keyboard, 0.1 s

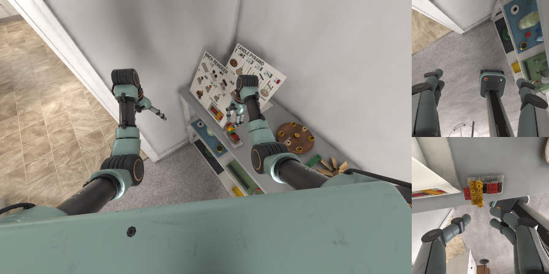R 139 649 466, -13 99 -10, 49 -2 -87, 33, tips 0 -26 145, 12 24 146, -12 25 147. L -280 585 433, 0 100 0, 99 0 10, 126, tips 0 75 145, 12 -74 147, -12 -74 147. Base. Camera 817, 0 87 49, 100 0 0

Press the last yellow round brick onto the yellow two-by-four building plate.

R> r10 z26
